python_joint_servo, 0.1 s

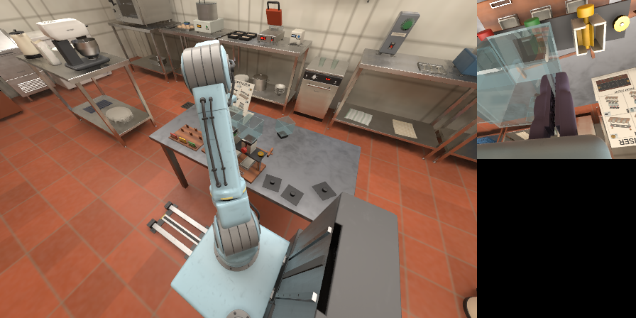R joints 42 32 -15 83 -14 79 17, 408 -429 344, 0 1 -100, 99 -13 0, 2. Torso joints 534. Base. Camera -20 119 777, 34 -55 -76, -85 -52 0
arm.servo_j([0.728, 0.555, -0.258, 1.447, -0.241, 1.380, 0.297])
arm.gripper.move(0.002)
torso.move(0.534)
base.move(0.000, 0.000, 0.000)

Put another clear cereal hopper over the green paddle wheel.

arm.servo_j([0.746, 0.577, -0.263, 1.414, -0.249, 1.394, 0.275])
arm.gripper.move(0.000)
